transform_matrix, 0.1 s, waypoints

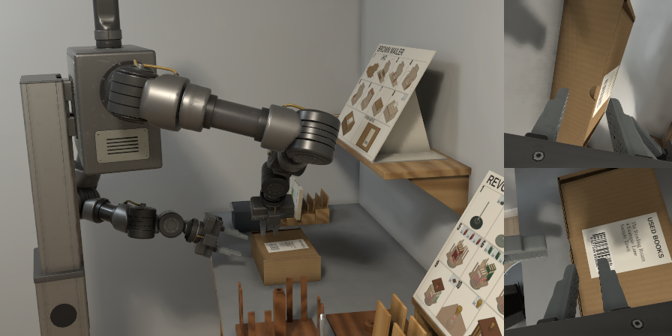R 440 -26 133, 9 53 -85, 99 -17 0, 23. L 376 42 77, 91 -15 -38, 37 -7 93, 44. Base. Camera -111 -1597 711, 30 93 -23, 95 -31 -3
right matrix: 0.140 0.986 0.091 0.440 0.835 -0.167 0.525 -0.026 0.533 0.002 -0.846 0.133; gripper: 0.023
left matrix: 0.167 0.370 0.914 0.376 0.986 -0.066 -0.153 0.042 0.003 0.927 -0.376 0.077; gripper: 0.044
base: 0.000 0.000 0.000

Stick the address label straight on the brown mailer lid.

right matrix: 0.139 0.986 0.089 0.434 0.835 -0.165 0.525 -0.067 0.532 0.002 -0.847 0.165; gripper: 0.051
left matrix: 0.169 0.367 0.915 0.363 0.986 -0.066 -0.156 0.076 0.003 0.928 -0.373 0.100; gripper: 0.057
